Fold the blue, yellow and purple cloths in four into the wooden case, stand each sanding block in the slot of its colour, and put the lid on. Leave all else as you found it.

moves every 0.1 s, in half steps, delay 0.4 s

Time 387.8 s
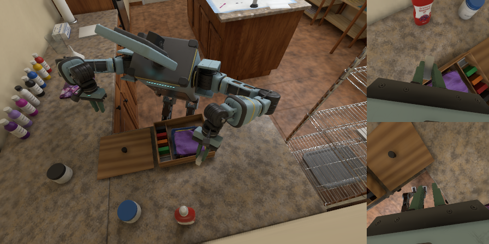C555 R384669390494598484401497515022e332643447 L507678326472586458417500555019e585656384

L439502519500534500500
L440502520500534500500
L440504520499534502500
L439514519499534502500
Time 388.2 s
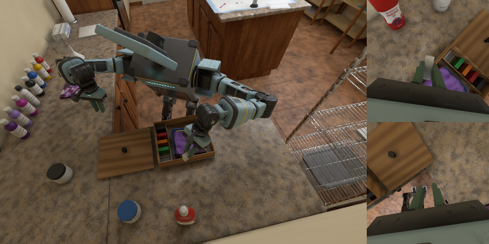C555 R384669390494598484401497515022e332643447 L493678330463587467434500575019e580654379

L437528518500534500500
L438546516502532501500e462510474
L448558514502526501500
L471558509500514500500
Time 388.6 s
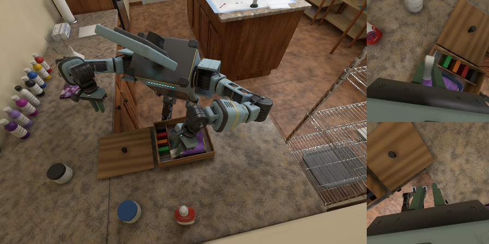C555 R384669390494598484401497515022e332643447 L480679334455587478456500590019e573654373

L490548503
L499526502
hold
L502500501500500500500
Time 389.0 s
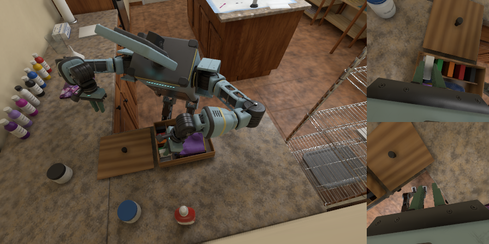C555 R383669390494598484401497515022e332643447 L466688338451587490479500598019e564656367

hold
L501500498
L498500496
L495502494
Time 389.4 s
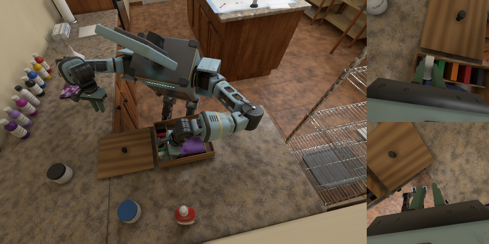C555 R384669390494598484401497515022e332643447 L465695338451587490480500598019e564659367

L495506496
L498508499
L500510500
L502512501
L502512501
